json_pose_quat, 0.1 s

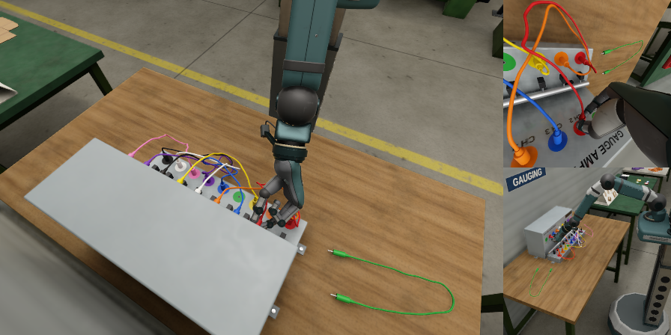R 759 86 984, 81 -44 -40, 13 79 -60, 0, tips 16 37 123, 16 58 124, 7 44 69. Camera 929 135 1447, -51 -20 -83, -35 94 -1
{"arm": {"position": [0.759, 0.086, 0.984], "rotation": [0.453, -0.090, 0.830, -0.311], "gripper": 0.000, "thumb": [0.016, 0.037, 0.123], "index": [0.016, 0.058, 0.124], "middle": [0.007, 0.044, 0.069]}}

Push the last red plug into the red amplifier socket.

{"arm": {"position": [0.760, 0.085, 0.985], "rotation": [0.452, -0.090, 0.832, -0.310], "thumb": [0.019, 0.065, 0.110], "index": [0.021, 0.029, 0.110], "middle": [0.007, 0.044, 0.066]}}
